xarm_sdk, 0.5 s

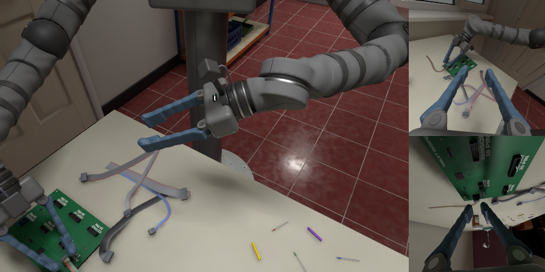R 753 -157 51, 31 57 -76, -90 43 -4, 20. L 567 -8 232, 18 -90 -39, -97 -22 8, 44. Camera 913 159 593, -69 -13 -71, -17 98 -1
right.set_servo_cartesian([752.8, -156.7, 50.6, -177.1, 40.1, -113.8])
right.set_gripper_position(136)
left.set_servo_cartesian([567.2, -8.0, 232.1, 169.1, -66.3, -67.1])
left.set_gripper_position(302)

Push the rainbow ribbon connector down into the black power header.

right.set_servo_cartesian([752.3, -156.8, 48.0, -177.1, 40.1, -113.8])
right.set_gripper_position(0)
left.set_servo_cartesian([567.2, -8.2, 232.0, 169.2, -66.3, -67.1])
